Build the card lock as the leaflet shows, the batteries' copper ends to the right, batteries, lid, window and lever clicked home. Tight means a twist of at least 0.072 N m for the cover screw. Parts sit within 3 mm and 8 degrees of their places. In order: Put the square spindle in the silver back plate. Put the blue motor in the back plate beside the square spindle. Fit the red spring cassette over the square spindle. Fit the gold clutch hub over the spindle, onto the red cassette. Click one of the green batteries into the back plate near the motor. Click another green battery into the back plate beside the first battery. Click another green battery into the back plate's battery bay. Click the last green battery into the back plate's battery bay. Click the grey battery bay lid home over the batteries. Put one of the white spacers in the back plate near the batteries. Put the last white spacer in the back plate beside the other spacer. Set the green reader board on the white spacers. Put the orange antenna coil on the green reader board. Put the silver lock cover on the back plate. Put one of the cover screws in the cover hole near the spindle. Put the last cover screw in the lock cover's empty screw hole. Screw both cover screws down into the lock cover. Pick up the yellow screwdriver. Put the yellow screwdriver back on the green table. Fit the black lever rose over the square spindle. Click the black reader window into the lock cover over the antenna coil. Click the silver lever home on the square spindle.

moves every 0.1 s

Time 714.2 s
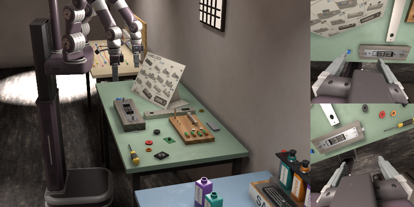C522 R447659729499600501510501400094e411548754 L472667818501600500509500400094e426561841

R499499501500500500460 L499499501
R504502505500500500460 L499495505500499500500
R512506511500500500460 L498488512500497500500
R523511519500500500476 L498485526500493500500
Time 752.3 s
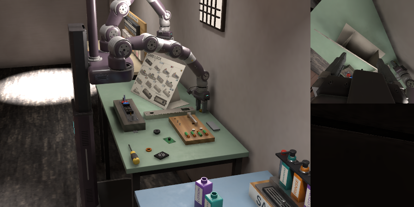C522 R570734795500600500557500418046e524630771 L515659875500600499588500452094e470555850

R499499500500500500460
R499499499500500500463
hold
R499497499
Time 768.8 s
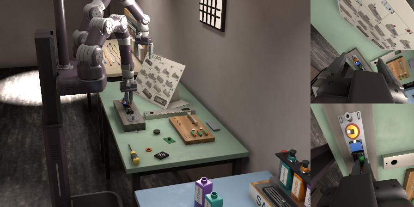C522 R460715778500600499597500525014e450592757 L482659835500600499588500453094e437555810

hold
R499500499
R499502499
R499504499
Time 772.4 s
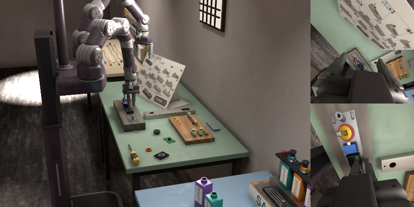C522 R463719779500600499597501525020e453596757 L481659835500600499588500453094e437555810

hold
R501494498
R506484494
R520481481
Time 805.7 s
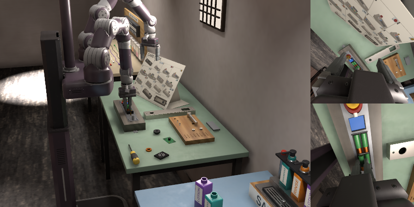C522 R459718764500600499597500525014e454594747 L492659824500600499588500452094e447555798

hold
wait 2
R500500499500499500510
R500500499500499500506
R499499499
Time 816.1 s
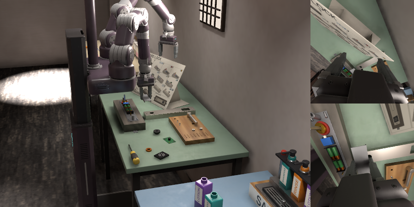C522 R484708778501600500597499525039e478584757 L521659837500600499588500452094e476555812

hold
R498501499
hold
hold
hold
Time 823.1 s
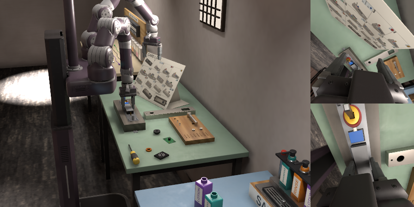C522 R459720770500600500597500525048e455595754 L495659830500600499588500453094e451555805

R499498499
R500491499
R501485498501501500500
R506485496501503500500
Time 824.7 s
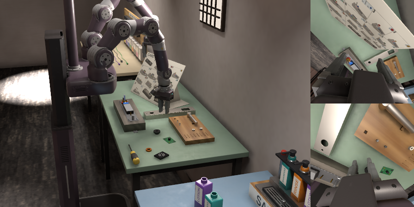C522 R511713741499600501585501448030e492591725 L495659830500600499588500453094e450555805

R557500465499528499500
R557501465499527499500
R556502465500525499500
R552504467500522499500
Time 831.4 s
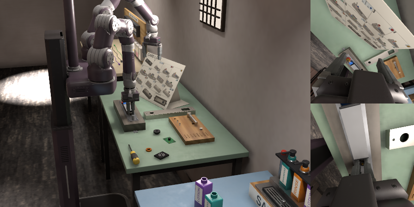C522 R464721752500600500597500526015e459595741 L495659830500600499588500453094e450555804

R499504499e499505497 Le500499500
R499503499e498505495 Le501499500
Re500503497
hold
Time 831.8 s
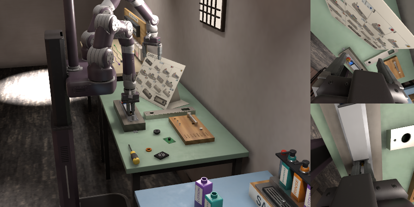C522 R464722753500600500597500526015e458597740 L495659830500600499588500453094e451555805

R499500499
hold
hold
R499500499500500500510
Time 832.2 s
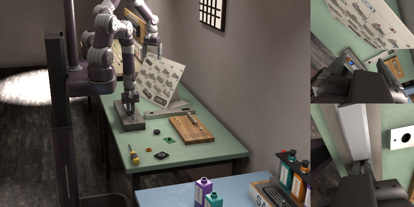C522 R464722753500600500597500526015e458597740 L495659830500600499588500453094e451555805

R499500499500500500508
hold
hold
R500494499
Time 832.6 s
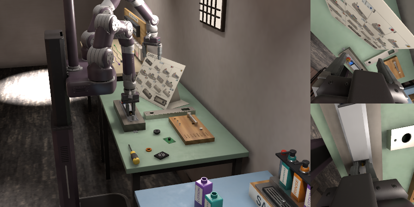C522 R464723753500600500597500526023e458597740 L495659830500600499588500453094e451555805

R500483498
R509477495500502500500
R526477491500504500500
R543483485500507500500
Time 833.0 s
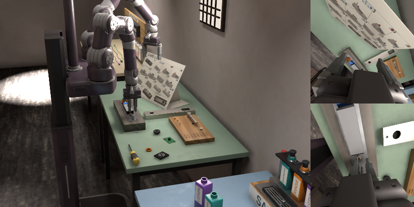C522 R469715751500600500597500523023e461590736 L495659830500600499588500453094e451555805

R554492481500509500500
R560497480500511499508
R561499479499512499500
R560500478499513499500
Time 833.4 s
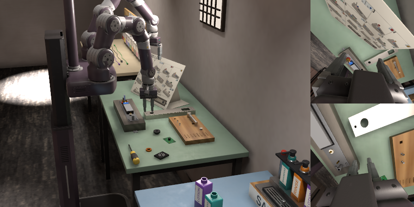C522 R493713744499600501600501508031e476590727 L496659830500600499588500453094e451555805

R560500478499514499500
R560500478499514499500
R561500479499514499500
R561500479500513499500
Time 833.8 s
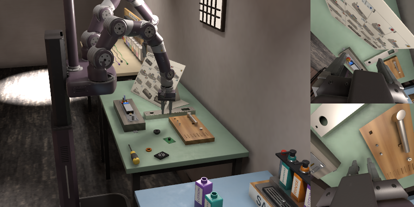C522 R518713736499600500599501488031e489595719 L495659830500600499588500453094e450555805

R561500478500513499500
R560501478499513499500
R560501479499513498500
R557503480499511498500
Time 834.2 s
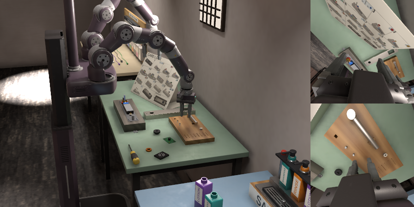C522 R544713728499600500595501470031e500604713 L495659830500600499588500453094e450555805

R552506481500510499500
R541509485500507499500
R527512490500505499500
R513510495
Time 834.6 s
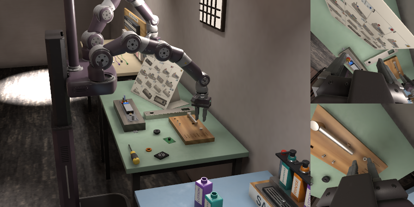C522 R561717722499600500592501460031e508618708 L496659830500600500588500453094e450555804

R504505498
hold
R499500499500501499500
hold
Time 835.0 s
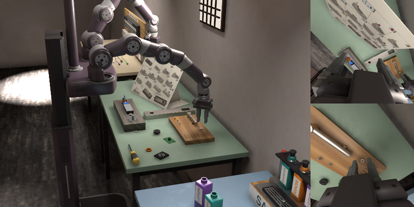C522 R563718722500600500591500459031e508620708 L495659830500600499588500453094e450555804

hold
R497505495
R494511491
R494516492
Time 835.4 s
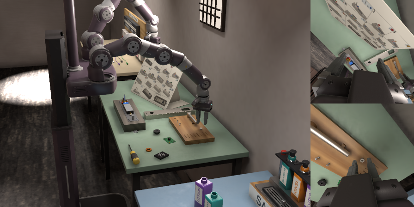C522 R562721720500600500591500459031e508621707 L495659830500600499588500453094e450555805

R497518496
R498516498
R499510499
R499504499
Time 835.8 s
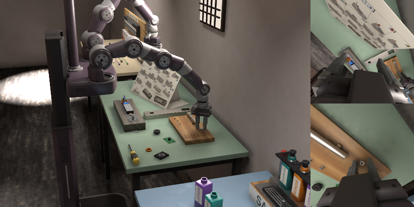C522 R561728719500600500591500459031e508627707 L496659830500600499588500453094e450555805

R498501499
hold
R499499500
R499499500500500500470
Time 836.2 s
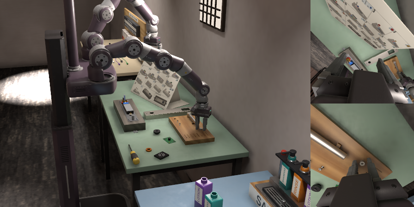C522 R561728719500600500591500459031e508627706 L495659830500600499588500453094e450555804

hold
hold
hold
R498497500
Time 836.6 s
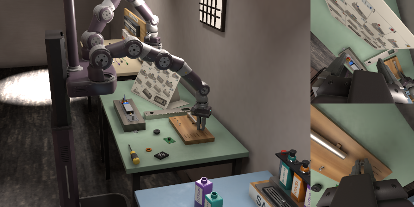C522 R561728719500600500591500459015e508627707 L495659830500600499588500453094e450555805

R496490500500499500500
R490482501500497500500
R474478505500494500500
R456479508500490500500e481459507 Le501500500
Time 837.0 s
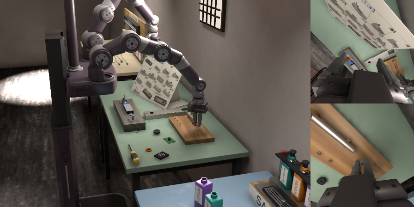C522 R556722719500600500593500463015e506618707 L496659830500600499588500453094e450555805

R444483510500487500500
R439487510500485501500
R437489510500484502500
R437490511500483502500
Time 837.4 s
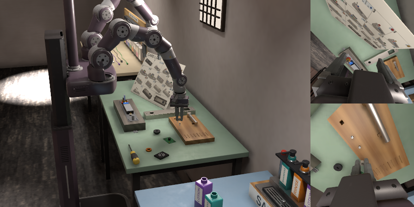C522 R529716724501600500599499486015e495601711 L495659830500600499588500453094e451555805

R437490511500483501500
R437490510500483501500
R436490510500483501500
R437491511500484501500
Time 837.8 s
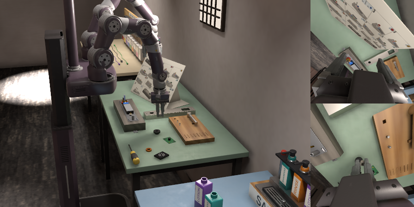C522 R502712728501600500599499510015e483590716 L495659830500600499588500453094e451555805

R441491510500486501500
R448492509500488501500
R460494506500492501500
R472496504500495501500
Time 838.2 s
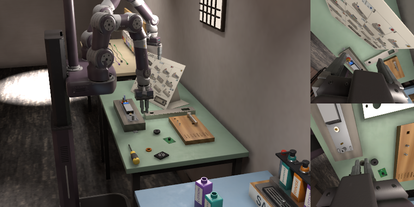C522 R483709731501600500597499524015e471585720 L495659830500600499588500453094e451555805

R485498502
hold
hold
hold
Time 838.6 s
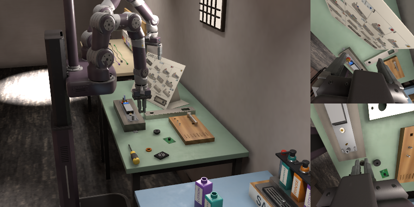C522 R481709732500600500597500526015e469584721 L496659830500600499588500453094e451555805

B499501500
B494508500
B484519500
B476529500
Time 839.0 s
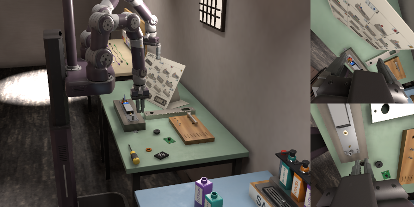C522 R478709734500600500597500526015e465584724 L493659832499600500588500453094e447555807

B474531500
B479525500
B489513500
hold
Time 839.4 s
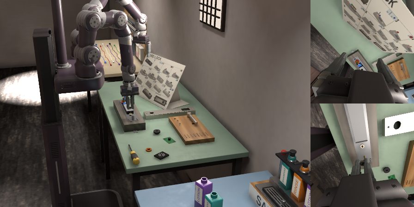C522 R464708744501600499597499526015e455584732 L478659842501600499588498453094e436555815

hold
hold
hold
hold
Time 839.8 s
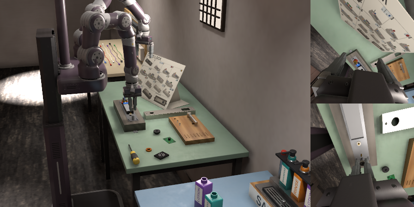C522 R467709742500600500597500526015e455584731 L482659840500600500588500453094e437555815

hold
hold
hold
hold
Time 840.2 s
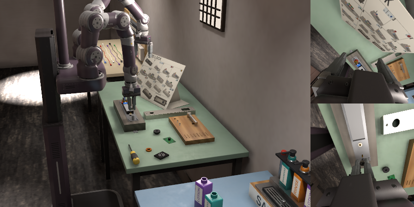C522 R467709742500600500597500526015e455584732 L481659840500600499588500453094e436555815

hold
R499502499
R499504499
R499505499
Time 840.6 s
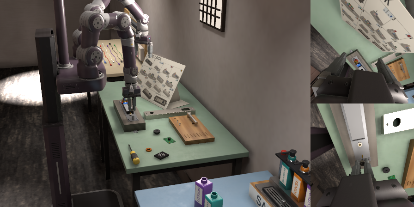C522 R467710742500600500597500526015e455585732 L481659840500600499588500453094e436555815

R500505499
R500505499
R500505499
R499505499
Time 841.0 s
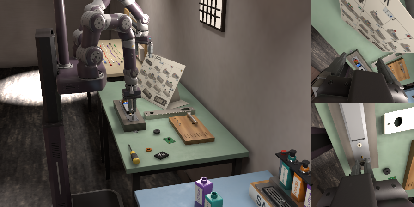C522 R467713742500600500597500526015e456587733 L481659840500600499588500453094e436555815

R499506499
R499506500
R500505500e501505500
Re500503499
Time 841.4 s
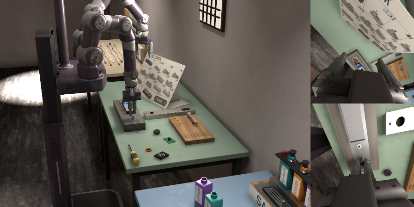C522 R467715742500600500597500526015e457590733 L481659840500600499588500453094e436555815

hold
hold
hold
R499500499
R499502499
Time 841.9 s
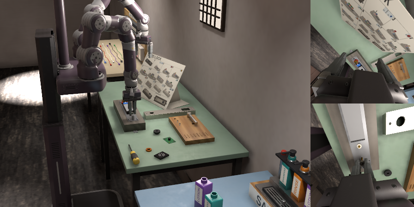C522 R467715742500600500597500526015e457590733 L481659840500600499588500453094e436555815

R498504499
R498504499e500505500 Le500499500
R499504499e499505498 Le501499500
R500503500e498505497 Le501499500
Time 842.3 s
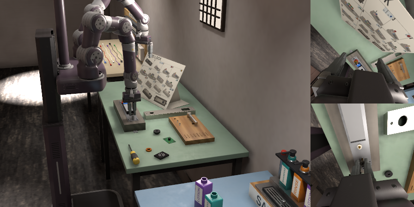C522 R467717742500600500597500526015e457592733 L481659840500600499588500453094e436555815

R499503499e499504499
R499502499e500503500
R499502500e500503499 Le500500500
R499503499e501504501
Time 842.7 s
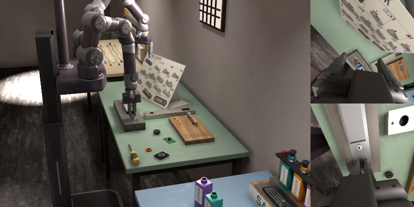C522 R467718742500600500597500526015e456593733 L481659840500600499588500453094e436555815

R499505499e503505501
R499505499e502506500 Le500500500
R499504499e502505501
R499504499e503505501
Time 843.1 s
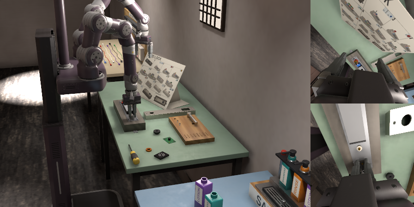C522 R467721742500600500597500526015e457595733 L481659840500600499588500453094e436555815

R499504499e502504501
R499503499e501504500 Le500500500
R499502499e502503501
Re502502501
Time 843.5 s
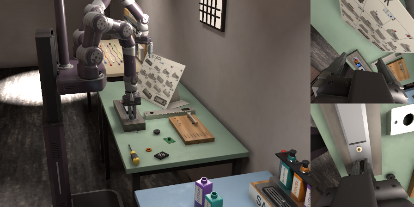C522 R467722742500600500597500526015e457597734 L481659840500600499588500453094e436555815

hold
R499500499
hold
R499500499500500500510
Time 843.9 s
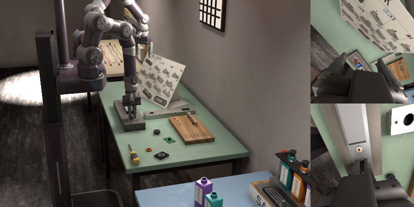C522 R467722742500600500597500526015e457597734 L481659840500600499588500453094e436555815

R499500499500500500508
hold
hold
R499498499
R499492499e497493496
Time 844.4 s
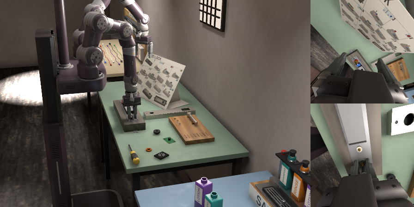C522 R467722742500600500597500526023e457597734 L481659840500600499588500453094e436555815

R500485499e496487495 Le501500500
R500480500e494483494
R500480499
R504483495
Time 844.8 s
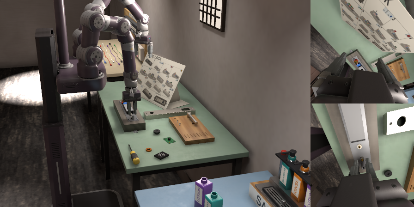C522 R467715742500600500597500526023e455590731 L481659840500600499588500453094e437554815

R509488490500499500500
R517493485500498500500
R523498479500497500510
R533502470500496500500
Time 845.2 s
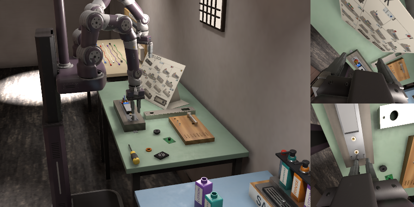C522 R474712736500600500596500528033e459587726 L481659840500600499588500453094e437555815

R541504462499494500500
R546506457499493500500
R548507456499492499500
R549508455499492499500
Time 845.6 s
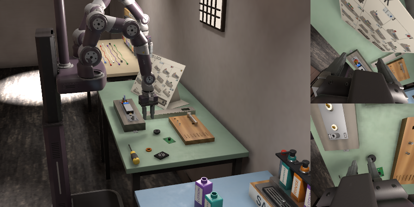C522 R492714720499600501593500537033e470592714 L481659840500600499588500453094e437554815

R548508456499493499500
R545510459499494499500
R539512464499494499500
R527515474499496499500
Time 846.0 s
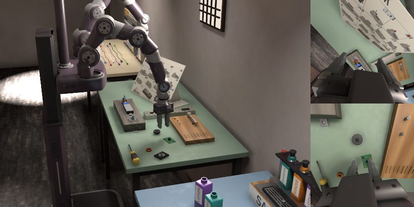C522 R511719704499600501589501546033e480600702 L481659840500600499588500453094e437554815

R516515485499498499500
R507510494
R501503498
hold
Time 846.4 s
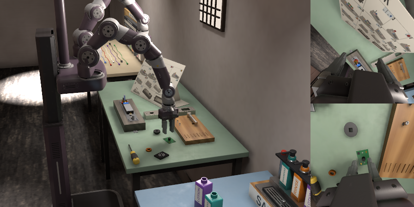C522 R516723700499600501588501548033e483605700 L481659840500600500588500453094e437554815

hold
R502506498
R505513496
R504518496
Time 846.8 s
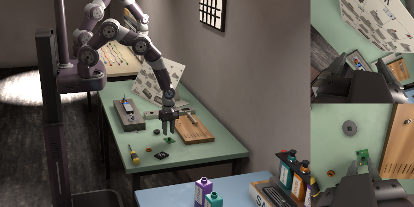C522 R517726699499600500588500548033e484608699 L481659840500600499588500453094e437554815

R501519498
R500515500
R499510500
R498505500500500499500
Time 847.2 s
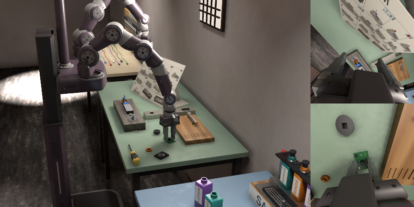C522 R518733699499600500588501548033e485614699 L481659840500600500588500453094e437554815

hold
hold
hold
R500499500500500500468
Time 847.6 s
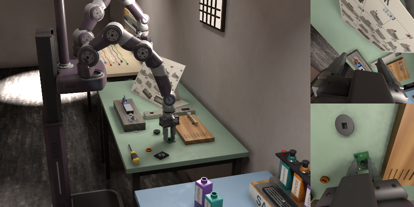C522 R518733699500600500588500548033e485614699 L481659840500600500588500453094e437554815

hold
hold
hold
R497493502
